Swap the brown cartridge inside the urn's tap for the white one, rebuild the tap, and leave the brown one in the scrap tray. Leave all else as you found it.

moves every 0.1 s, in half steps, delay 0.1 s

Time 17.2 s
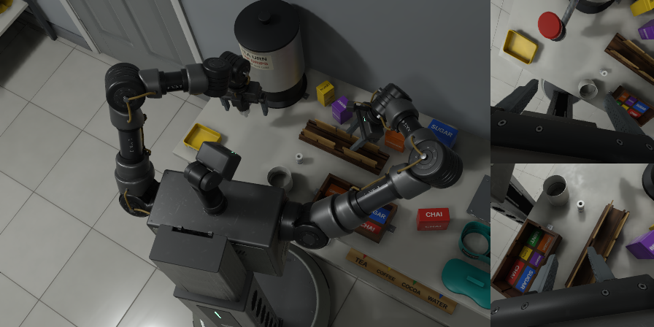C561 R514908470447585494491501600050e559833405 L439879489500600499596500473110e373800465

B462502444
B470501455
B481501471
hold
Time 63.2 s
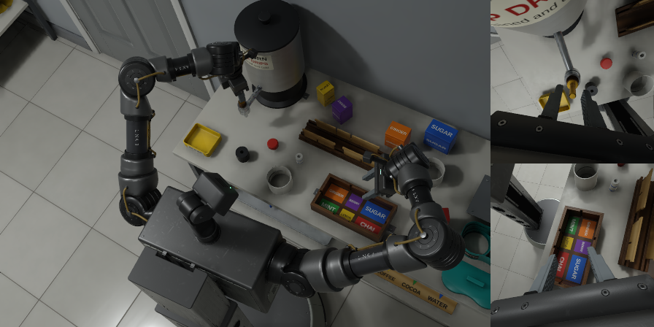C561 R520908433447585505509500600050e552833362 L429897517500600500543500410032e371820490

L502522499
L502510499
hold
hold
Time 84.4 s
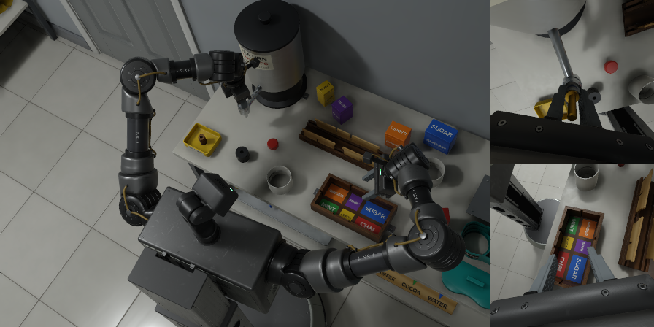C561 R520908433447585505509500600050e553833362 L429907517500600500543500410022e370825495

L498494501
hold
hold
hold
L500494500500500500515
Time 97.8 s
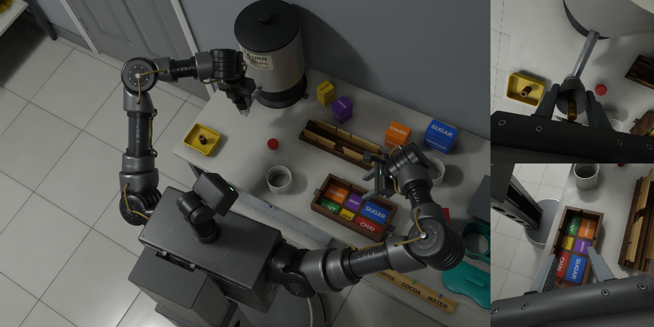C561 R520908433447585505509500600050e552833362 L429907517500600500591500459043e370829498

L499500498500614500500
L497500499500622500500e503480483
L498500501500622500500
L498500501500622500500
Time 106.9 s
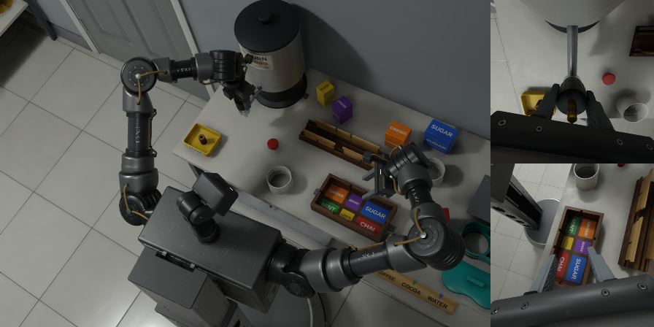C561 R520908433447585505509500600050e552833362 L429908517500600500562500421043e370827496

L498500501500622500500
L498500501500622500500e502490490
L498500501498622501500
L498500501500620500500e501500502
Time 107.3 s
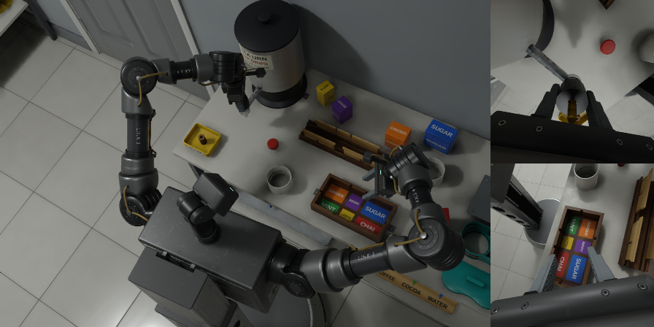C561 R520908433447585505509500600050e552833362 L429908517500600500493500400043e371823493

L498500501500620500500
L498500501500620500500e502504504
L498500501500622500500
L498500501500622500500e502504504
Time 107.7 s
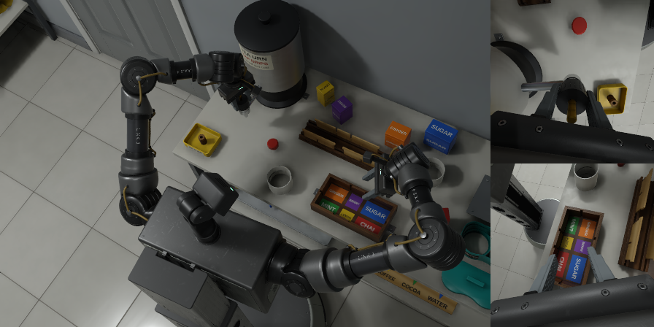C561 R520908433447585505509500600050e552833362 L429908517500600500422500437043e371823493

L498500501501614502510
L498500501500576500500
hold
L498498501501506502500
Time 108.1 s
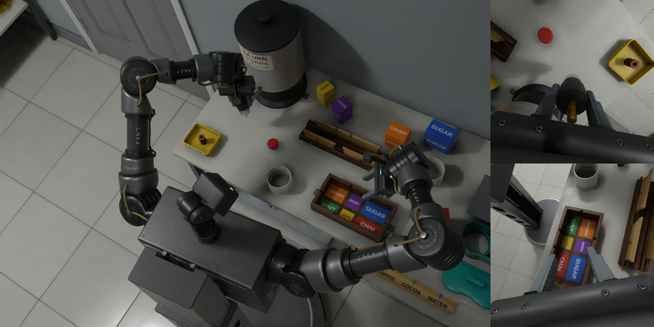C561 R520908433447585505509500600050e552833362 L429908517500600500401500511043e370823493

hold
L500500500500500500500
L502500499500492500500
L500500500500454500500
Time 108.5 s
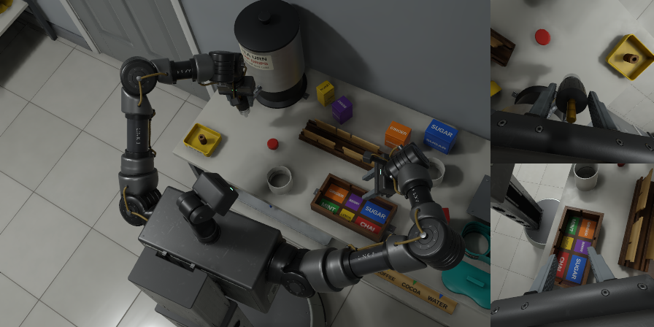C561 R520908433447585505509500600050e552833362 L429908517500600500402500518053e371823493

L500500500500412500500
L500500500500386500500
L500500500500380500500
L500500500500378500500
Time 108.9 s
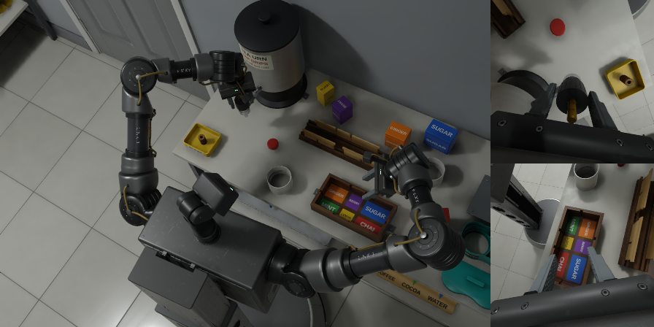C561 R520908433447585505509500600050e552833362 L429908517500600500405500469053e370825495

L500500500500378500500e498508505
L500500500500378500500e500500500
L499500498500380500500e500494496
L499500498500378500500e499498498
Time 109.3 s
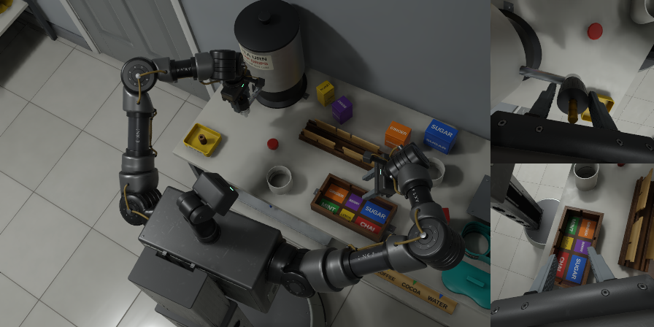C561 R520908433447585505509500600050e552833362 L429908517500600500459500409053e370828497

L500500500500380500500e500502500
L500500500500378500500e500500500
L500500500500378500500
L500500500500378500500e498506505
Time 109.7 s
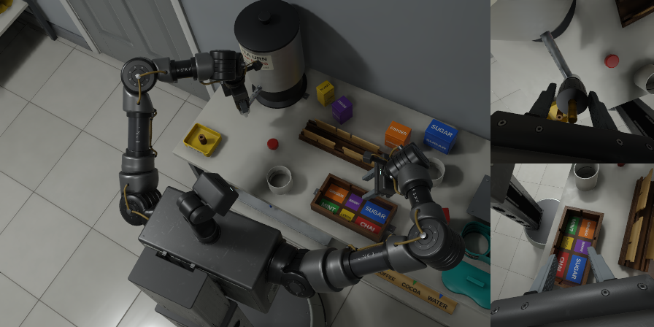C561 R520908433447585505509500600050e552833362 L429908517500600500539500408053e370828497

L500500500500386500500e498500501
L498500501500424500500
L499498498500468500500
L500500500
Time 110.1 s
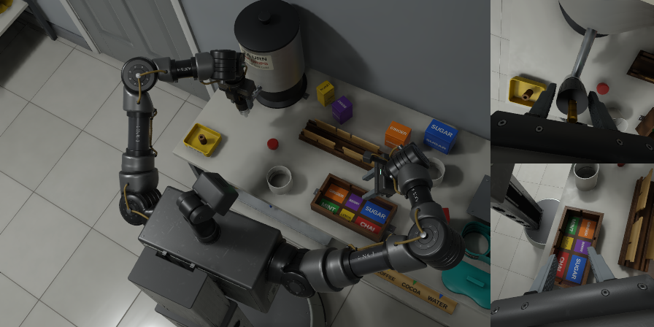C561 R520908433447585505509500600050e553833362 L429908517500600500589500454053e370828498

L500500500500500500480
hold
hold
hold
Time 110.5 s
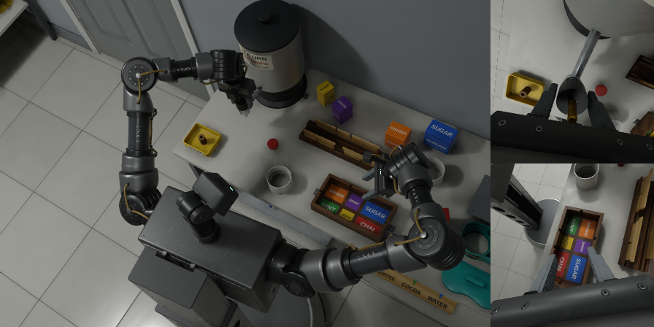C561 R520908433447585505509500600050e553833362 L429908517500600500592500460049e370828498

L500500500500508500500
L500500500500546500500e500490491
L500500500500588500500
L500500500500614500500
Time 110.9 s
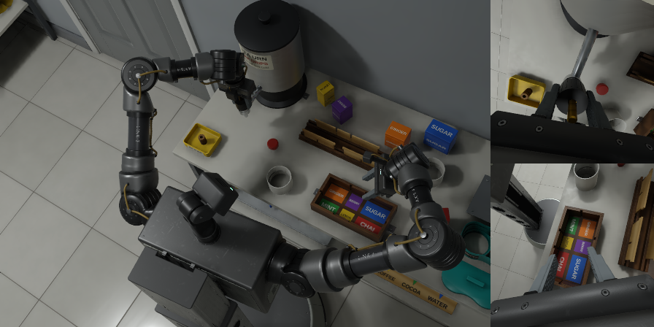C561 R520908433447585505509500600050e553833362 L429908517500600500590500456043e370828497

L500500500500622500500e502480481
L498500501500622500500
L498500501500622500500e502490490
L498500501500622500500
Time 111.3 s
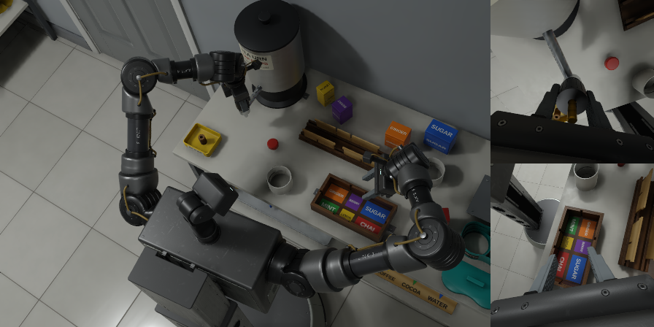C561 R520908433447585505509500600050e552833362 L429908517500600500525500403043e371824494

L498500501500620500500e501496497
L498500501500620500500
L498500501500622500500e501502502
L498500501500622500500
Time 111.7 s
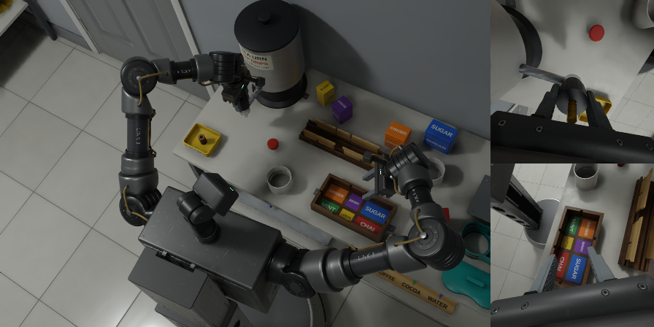C561 R520908433447585505509500600050e552833362 L429908517500600500445500416043e371823493

L498500501500620500500e500504504
L498500501500620500500
L498500501500614500510e501502502
L498500501500576500500
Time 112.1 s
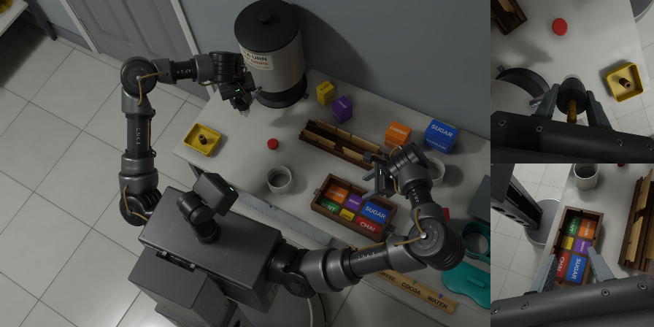C561 R520908433447585505509500600050e552833362 L429908517500600500403500474043e371823493

L498500501500532500500
L500500500
hold
hold
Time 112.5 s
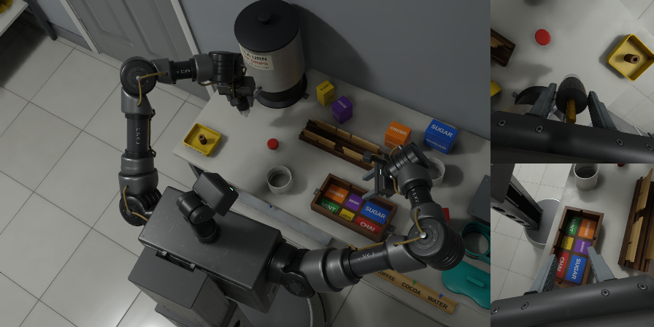C561 R520908433447585505509500600050e552833362 L429908517500600500402500518053e371823493

L500500500500454500500
L500500500500408500500
L500500500500382500500
L500500500500380500500
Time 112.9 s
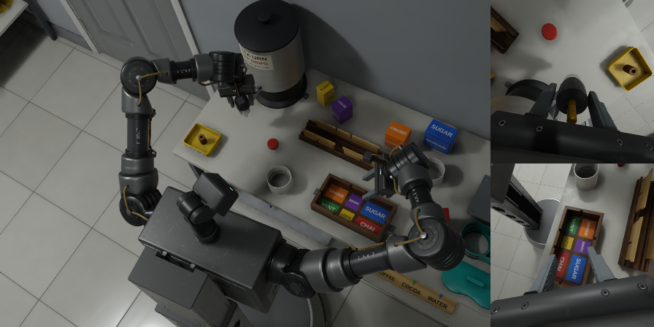C561 R520908433447585505509500600050e552833362 L429908517500600500400500499053e370825495

L500500500500380500500e498516514
L500498500500378500500e501502502
L500498500500378500500
L499498498500378500500e502498499
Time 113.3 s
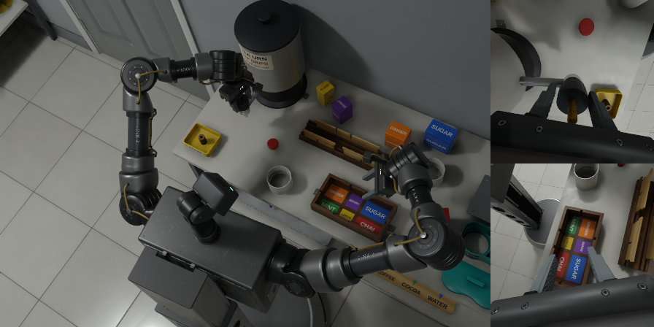C561 R520908433447585505509500600050e552833362 L429908517500600500441500419053e370828497

L500500500500378500500e500500500
L500500500500378500500e500500500
L500500500500380500500e500500500
L500500500499378498500
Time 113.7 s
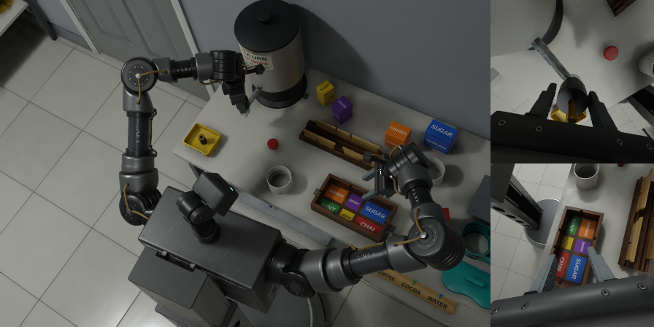C561 R520908433447585505509500600050e552833362 L429908517500600500520500402053e370828497

L500500500500378500500e498506505
L498500501500386500500e499500498
L500500500500424500500
hold
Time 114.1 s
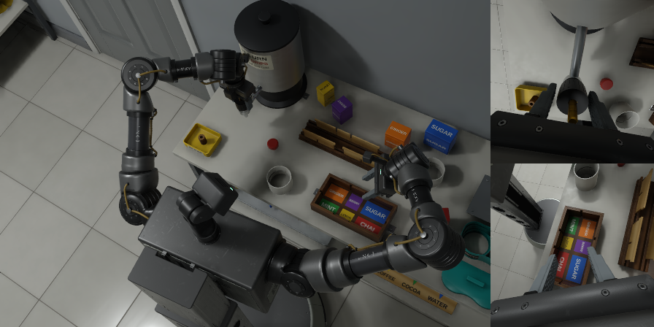C561 R520908433447585505509500600050e553833362 L429908517500600500585500447053e370829498

hold
L498500501500500500480
hold
hold
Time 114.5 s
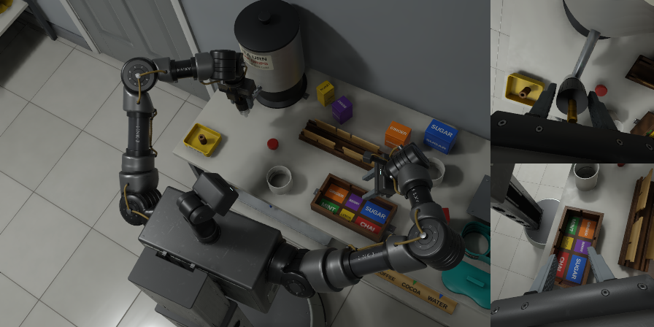C561 R520908433447585505509500600050e552833362 L429908517500600500592500460050e370829498

hold
L499500498500508500500
L499500498500546500500e500488491
L499500498500588500500
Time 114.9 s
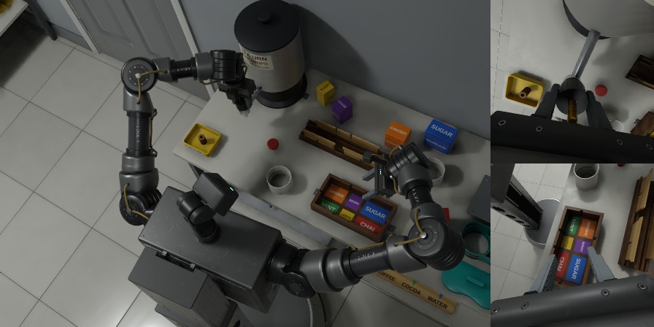C561 R520908433447585505509500600050e552833362 L429908517500600500591500458043e370829498

L499500498500614500500
L498500501500622500500e505480482
L498500501500622500500
L498500501500622500500
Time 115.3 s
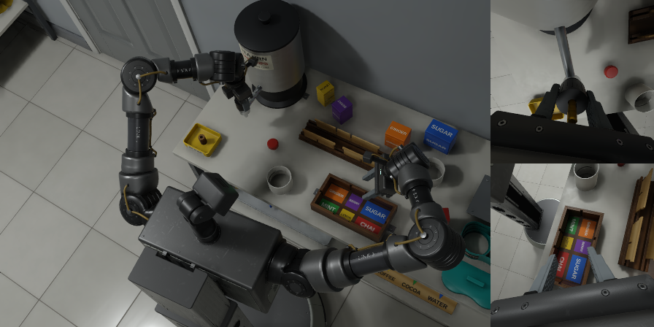C561 R520908433447585505509500600050e552833362 L429908517500600500544500410043e370825495

L498500501500622500500e502494495
L498500501500622500500e501502502
L498500501500622500500
L498500501500622500500e501502502
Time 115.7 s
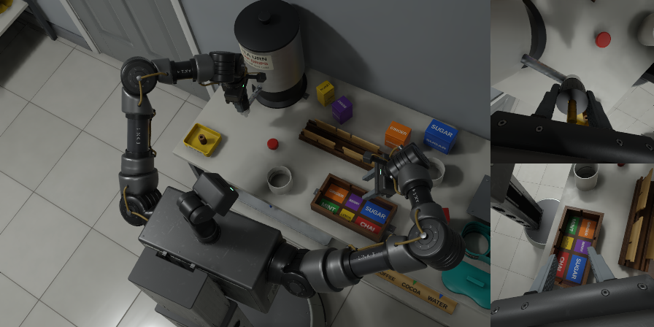C561 R520908433447585505509500600050e552833362 L429909517500600500464500407043e371824493

L498500501500622500500
L498500501500622500500e499504503
L498500501500622500500
L499500503500614500510e501502502
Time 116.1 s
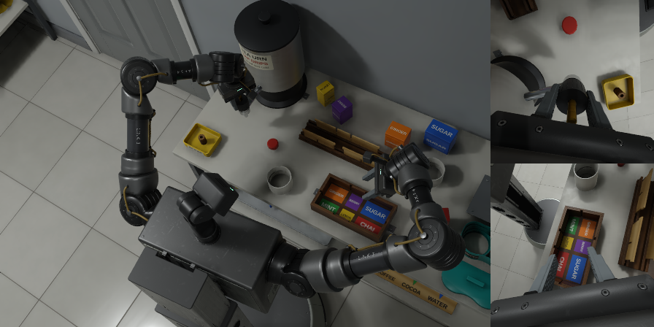C561 R520908433447585505509500600050e552833362 L429909517500600500407500464043e371823493

L499500503500576500500
hold
hold
L499500498500492500500
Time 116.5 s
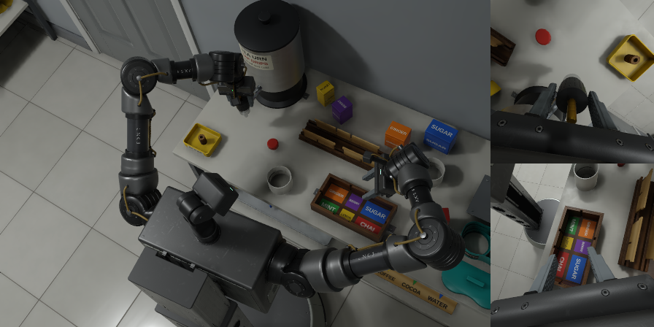C561 R520908433447585505509500600050e552833362 L429909517500600500402500517053e371824493

L499500498500454500500
L500500500500412500500
L500500500500386500500
L500500500500378500500
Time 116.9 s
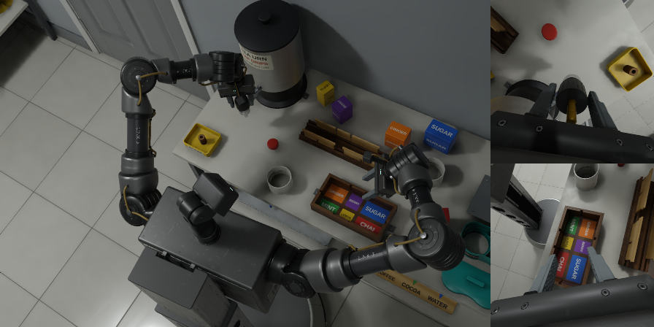C561 R520908433447585505509500600050e552833362 L429909517500600500400500499053e370825495

L500500500501378502500e500516513
L500500500500378500500e503502501
L502500499500380500500
L499498498500378500500e502498499
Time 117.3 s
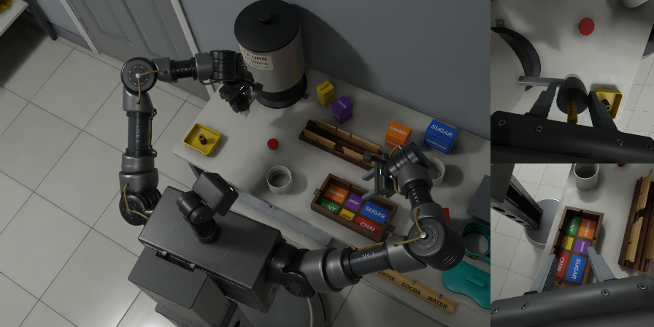C561 R520908433447585505509500600050e552833362 L429909517500600500441500419053e370828498

L500500500500378500500e502498499
L500500500500380500500e500500500
L500500500500378500500e500500500
L500498500500378500500
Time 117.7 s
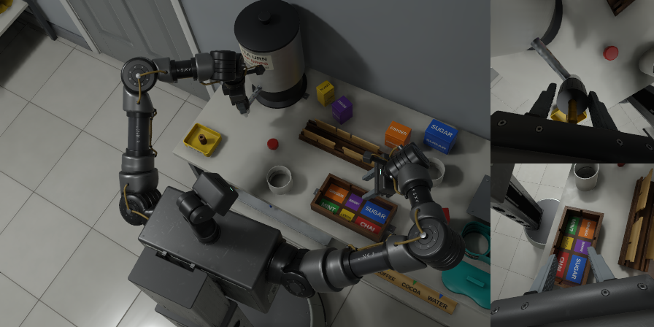C561 R520908433447585505509500600050e552833362 L429909517500600500509500400053e370828498

L500498500500378500500e498506505
L500500500499386498500e498500501
L498502501500424500500
L497500499500468500500
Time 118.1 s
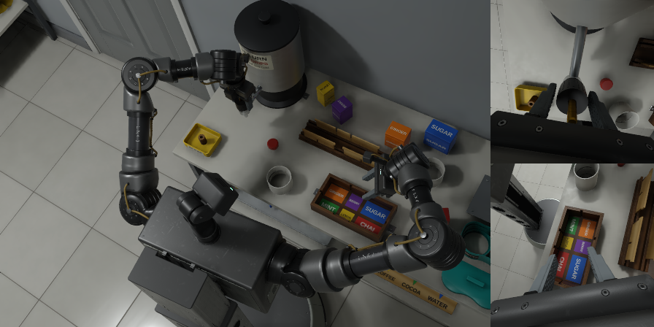C561 R520908433447585505509500600050e553833362 L429909517500600500580500440053e370829498

hold
L500500500500500500480
hold
hold
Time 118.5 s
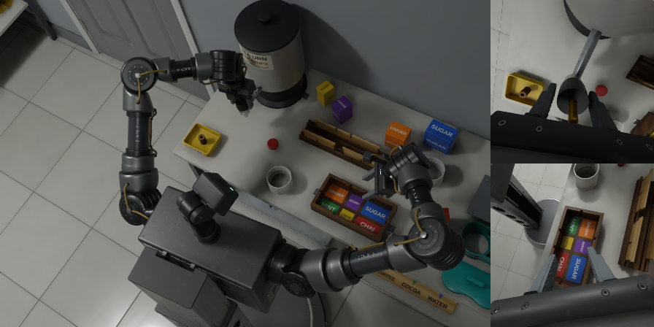C561 R520908433447585505509500600050e553833362 L429909517500600500592500460053e370829498

hold
L500500500500508500500
L500500500500544500500
L500500500500582500500e500486487
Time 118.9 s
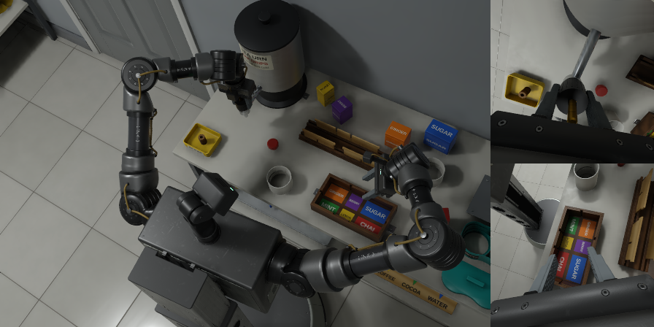C561 R520908433447585505509500600050e553833362 L429909517500600500592500460042e370829498

L500500500500606500500
L500500500500612500500
L498500501500614500500e503480483
L498500501500612500500
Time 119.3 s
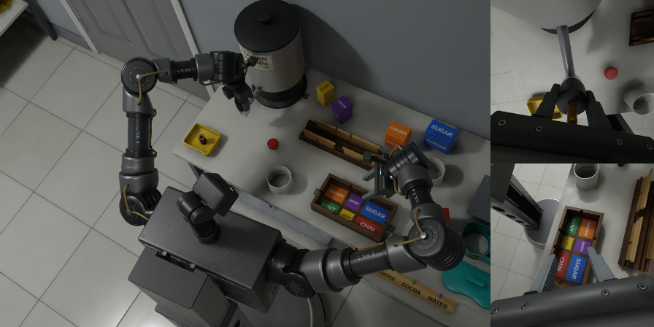C561 R520908433447585505509500600050e552833362 L429909517500600500557500418042e370826496

L498500501500614500500e502492495
L498500501500614500500
L498500501500614500500e501502502
L498500501500614500500
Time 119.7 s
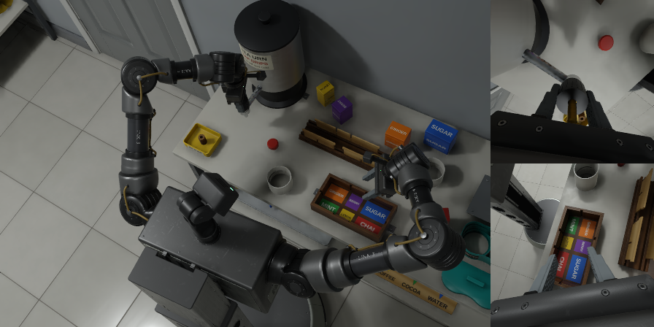C561 R520908433447585505509500600050e552833362 L429909517500600500483500401042e371824494

L498500501500614500500e500502500
L498500501500608500500
L500500500500576500500
hold
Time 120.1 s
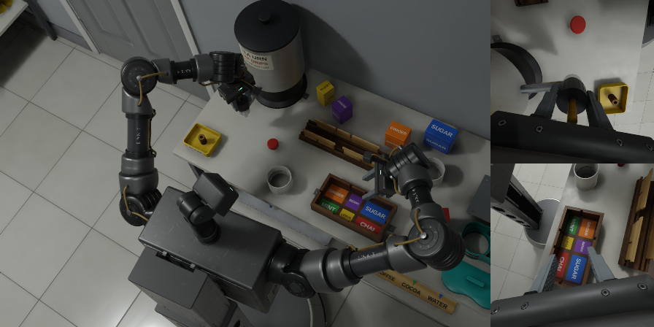C561 R520908433447585505509500600050e552833362 L429909517500600500421500439044e371824494

hold
hold
hold
L501498497500506500515
hold
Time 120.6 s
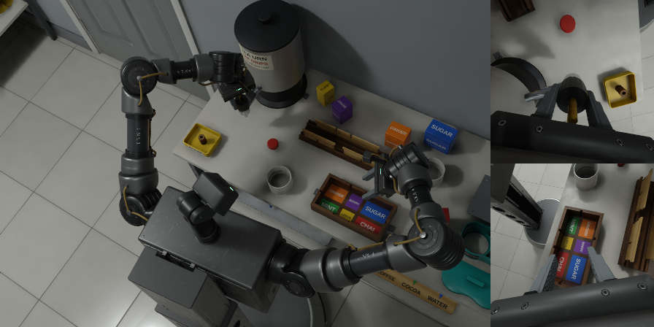C561 R520908433447585505509500600050e552833362 L429909518500600500409500458043e371823493

hold
hold
hold
hold
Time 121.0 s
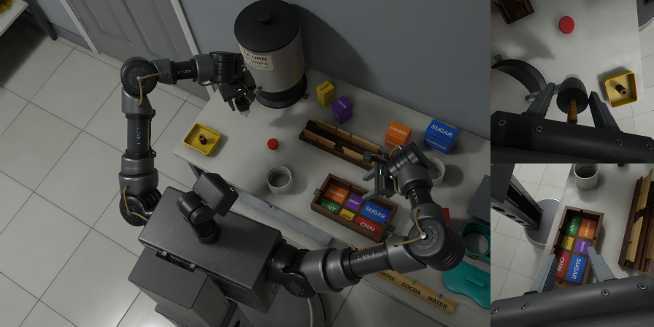C561 R520908433447585505509500600050e552833362 L429909517500600500408500460058e371823493

L500490500
L499468498
L499442498
L500420500
L503420496
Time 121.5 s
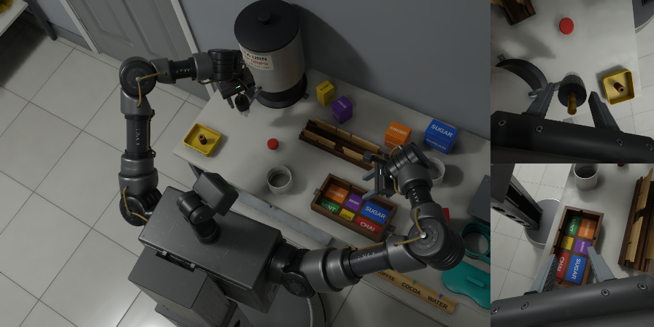C561 R520908433447585505509500600050e552833362 L429905517500600500408500461058e371820490

L506436493500502500500
L515470484500506500500
L527506474500510500500
L539540462500512500500
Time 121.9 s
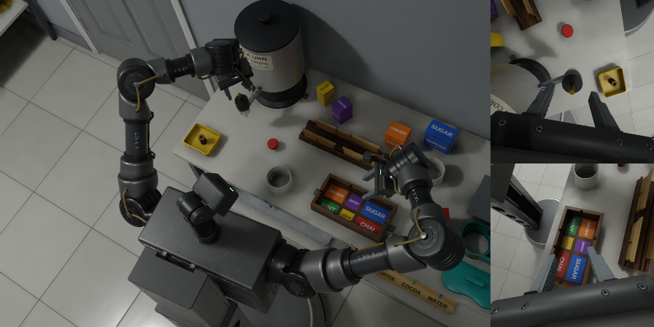C561 R520908433447585505509500600050e552833362 L430891516500600500408500462058e373815484

L547566454500516500500
L548582451500518500500
L546588452500518500500
L543592455500518500500
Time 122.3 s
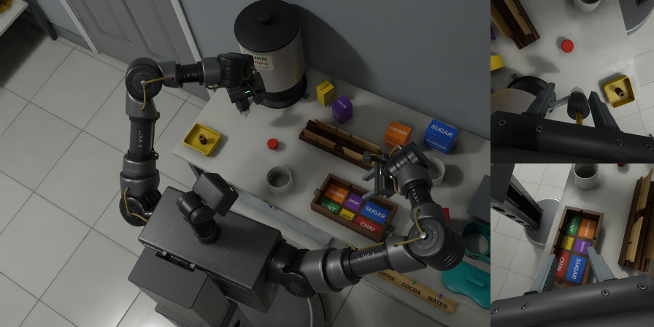C561 R520908433447585505509500600050e552833362 L438900508500600500405500470058e378820488

L539594460500518500500
L534598464500518500500e546546523
L527598472499518498500e543548522
L519588480499516498500
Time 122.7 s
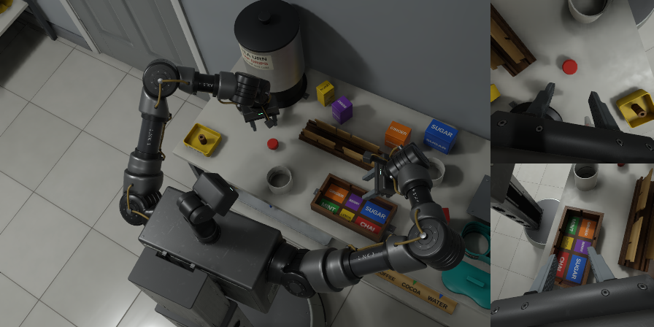C561 R520908433447585505509500600050e552833362 L447921499499600500401500484058e387829493

L509572487500512500500
L504546494500506500500
hold
hold
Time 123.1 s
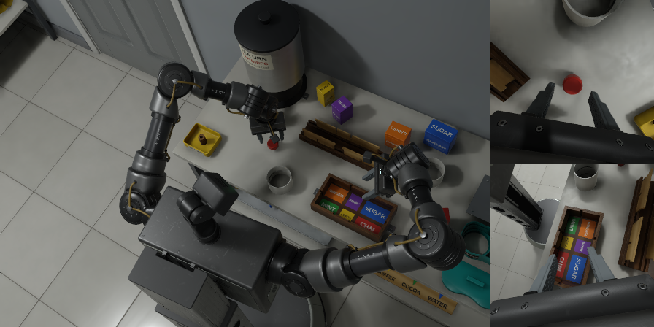C561 R520908433447585505509500600050e552833362 L449935496500600500400500492058e393837496

L498498501
hold
hold
hold
L500514500
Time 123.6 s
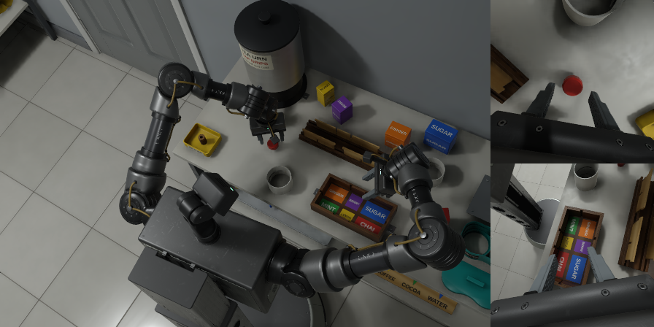C561 R520908433447585505509500600050e552833362 L449936496500600500400500492058e393837496

L497530499
L497540499
L500540500
L500532500
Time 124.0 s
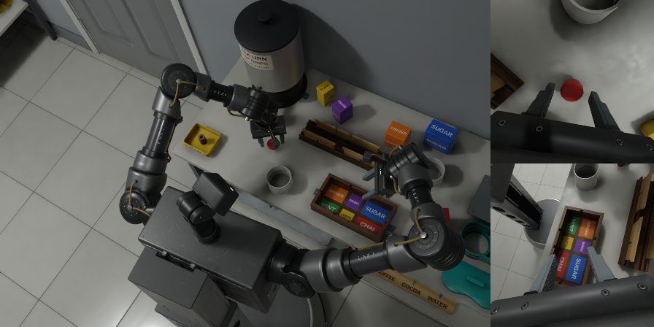C561 R520908433447585505509500600050e552833362 L449942496500600500400500492058e394840498

L500524500
L500512500
hold
hold
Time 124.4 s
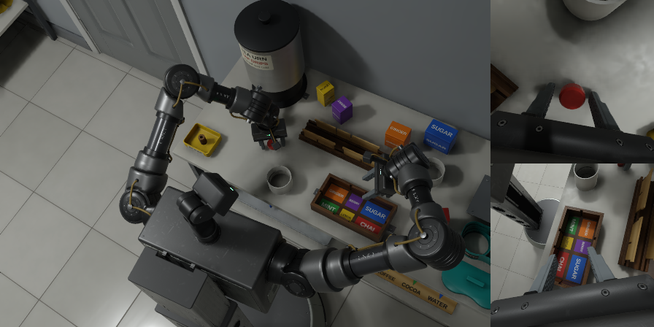C561 R520908433447585505509500600050e552833362 L449946496500600500400500492058e395844499

L499500498500500500460
L500500500500500500460
L500500500500500500460
L500500500500500500460
L500500500500500500460
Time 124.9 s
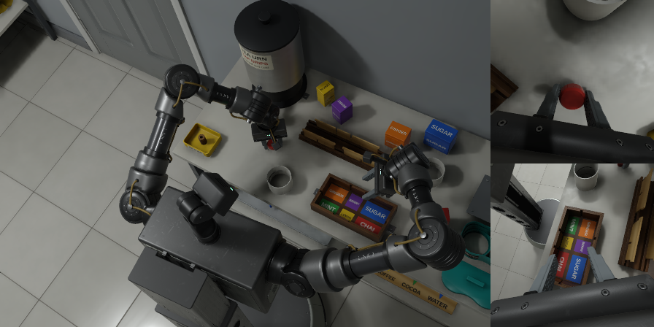C561 R520908433447585505509500600050e552833362 L449946496500600500400500492037e395844499

hold
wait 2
L500476500
L500450500e486462484
L496416502e477442475
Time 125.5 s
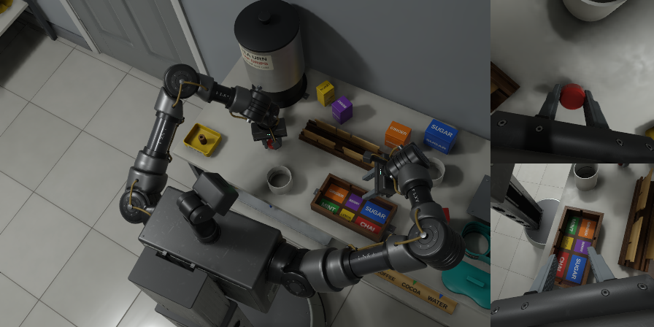C561 R520908433447585505509500600050e552833362 L449943496500600500400500492036e395843499

L493396503e469434471
L489384510e462430467
L485384516e462434462
L482384522500502500500e462436461
